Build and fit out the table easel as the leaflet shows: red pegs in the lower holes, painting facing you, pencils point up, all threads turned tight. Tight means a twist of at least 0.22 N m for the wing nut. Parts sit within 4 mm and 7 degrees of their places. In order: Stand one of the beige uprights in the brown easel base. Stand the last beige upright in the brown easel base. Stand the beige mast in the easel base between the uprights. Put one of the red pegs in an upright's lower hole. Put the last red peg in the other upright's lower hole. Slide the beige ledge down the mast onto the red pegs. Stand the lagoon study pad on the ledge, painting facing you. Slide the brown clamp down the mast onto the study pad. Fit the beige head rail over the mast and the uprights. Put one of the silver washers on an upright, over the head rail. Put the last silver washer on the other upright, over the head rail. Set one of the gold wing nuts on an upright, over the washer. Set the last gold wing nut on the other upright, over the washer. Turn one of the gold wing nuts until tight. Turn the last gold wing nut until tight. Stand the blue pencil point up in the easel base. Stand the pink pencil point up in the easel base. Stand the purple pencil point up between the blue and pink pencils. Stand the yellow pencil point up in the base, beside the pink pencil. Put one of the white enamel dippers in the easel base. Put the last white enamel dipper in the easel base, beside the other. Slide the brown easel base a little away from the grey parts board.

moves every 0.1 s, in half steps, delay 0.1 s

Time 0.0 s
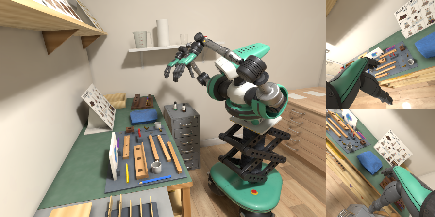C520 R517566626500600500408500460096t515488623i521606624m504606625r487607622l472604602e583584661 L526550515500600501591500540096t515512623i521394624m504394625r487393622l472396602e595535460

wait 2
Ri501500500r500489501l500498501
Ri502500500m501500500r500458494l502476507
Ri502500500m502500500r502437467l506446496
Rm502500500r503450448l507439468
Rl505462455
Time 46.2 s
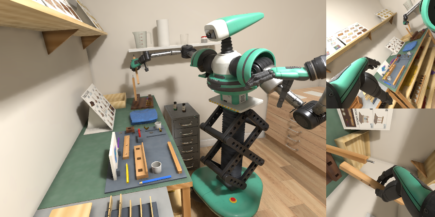C520 R435555676491543590401503488012t515533624i523560626m506560625r490542557l479538554e545525648 L584549407457587524576550457096t515512623i521394624m504394625r487393622l472396602e646582429

R463584590546502511500
R469596568543502511500
R478594541536502508500
R488584521528500507500
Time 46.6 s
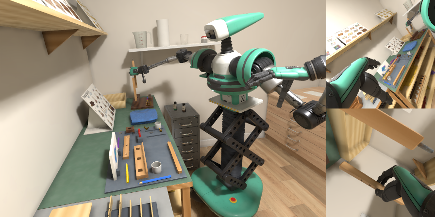C520 R428568693491517598400500491012t515533624i523560626m506560625r490542557l479538554e537532647 L584549407457587524576550457096t515512623i521394624m504394625r487393622l472396602e646582429

R495566506518500504500
R497546500512500503500
R499524498
hold
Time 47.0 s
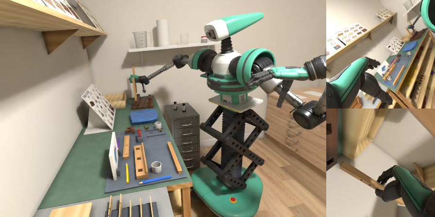C520 R426582696492502600400497492012t515533624i523560626m506560625r490542557l479538554e530542644 L584549407457587524576550457096t515512623i521394624m504394625r487393622l472396602e646582429

hold
hold
hold
R503506498499500498500
R509512496500500497500
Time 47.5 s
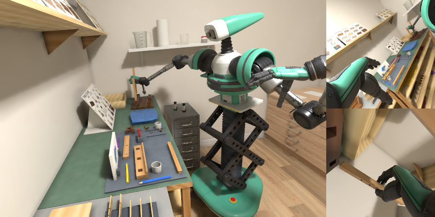C520 R427582696492502600400497492012t515533624i523560626m506560625r490542557l479538554e530542644 L584549407457587524576550457096t515512623i521394624m504394625r487393622l472396602e646582429

R510512497
R508506497
R504502499
hold
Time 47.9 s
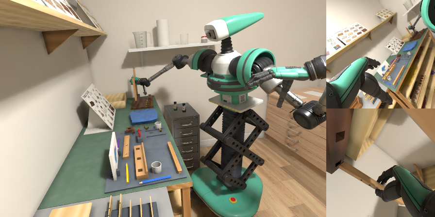C520 R428584695491501600400498491012t515533624i523560626m506560625r490542557l479538554e531541644 L584549407457587524576550457096t515512623i521394624m504394625r487393622l472396602e646582429

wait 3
R502500499
R502504499500502497500
R502506499
R500506500
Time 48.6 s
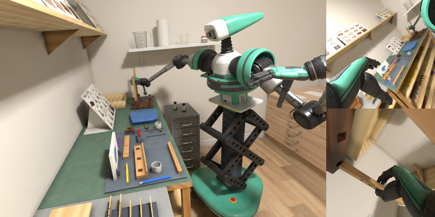C520 R428585695492501600400500492012t515533624i523560626m506560625r490542557l479538554e531542644 L584549407457587524576550457096t515512623i521394624m504394625r487393622l472396602e646582429

R500506500
R500506500
R500508500
R500510500
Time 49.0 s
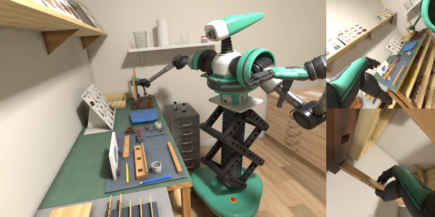C520 R428586695493501600400500493012t515533624i523560626m506560625r490542557l479538554e530542643 L584549407457587524576550457096t515512623i521394624m504394625r487393622l472396602e646582429

R500512500
R500512500
R503510500
R503510500
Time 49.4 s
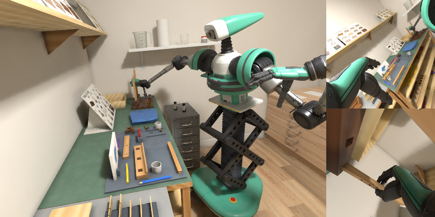C520 R428589695492501600400500492012t515533624i523560626m506560625r490542557l479538554e529544643 L584549407457587524576550457096t515512623i521394624m504394625r487393622l472396602e646582429

R500512500
R500512500
R500512500
R500510500
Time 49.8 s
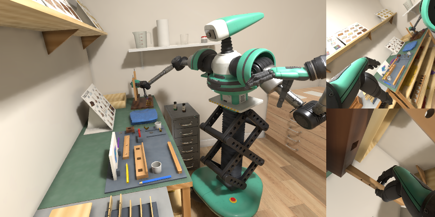C520 R429591695492501600400500492012t515533624i523560626m506560625r490542557l479538554e529545643 L584549407457587524576550457096t515512623i521394624m504394625r487393622l472396602e646582429

R500512500
R502510499
R502512499
R500512500
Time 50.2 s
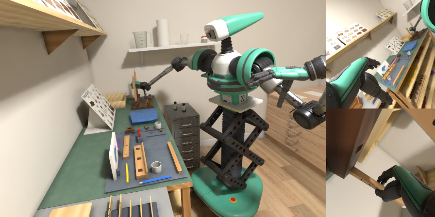C520 R429594695492501600400500492012t515533624i523560626m506560625r490542557l479538554e528546642 L584549407457587524576550457096t515512623i521394624m504394625r487393622l472396602e646582429

R500512500
R500510500
R501510502
R501512502
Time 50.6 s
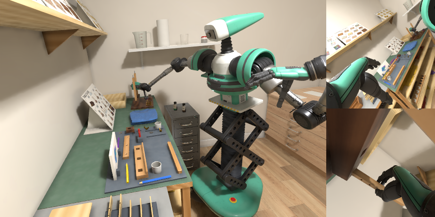C520 R428596695492501600400500492012t515533624i523560626m506560625r490542557l479538554e528547642 L584549407457587524576550457096t515512623i521394624m504394625r487393622l472396602e646582429

R502510499
hold
R500502500
hold
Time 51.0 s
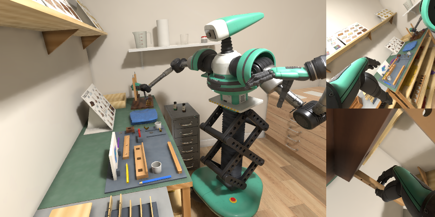C520 R429598695492501600400499492012t515533624i523560626m506560625r490542557l479538554e527548641 L584549407457587524576550457096t515512623i521394624m504394625r487393622l472396602e646582429

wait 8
R503498500t501513496i499493498m500494498
Rt499500500i500499500m500499500
Rt500499500i500501500m500501500
Rt500498500i500501500m500501500
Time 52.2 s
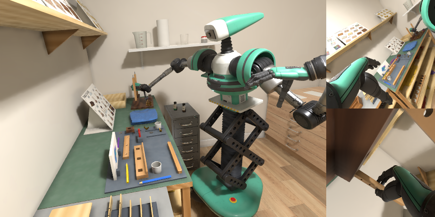C520 R429598695492501600400500492015t515532625i524561626m506561625r490542557l479538554e527548641 L584549407457587524576550457096t515512623i521394624m504394625r487393622l472396602e646582429

Ri500502499m500502499
R500498500t500498499i500502499m500502499
Rt500493500i499508499m500508500r500499502l500500502
Rt500494500i500507500r500497504l500500503
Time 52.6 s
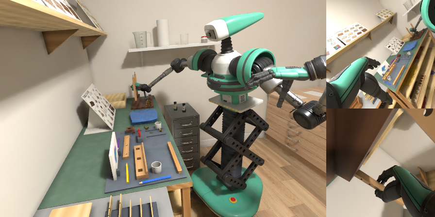C520 R429598696492501600400500492019t515530624i524564626m506564625r490542557l479538554e527548641 L584549407457587524576550457096t515512623i521394624m504394625r487393622l472396602e646582429

Ri500504500m500504500r500498506
Rr500500504
R500496497r500500502l501500502
R501490492r500500502
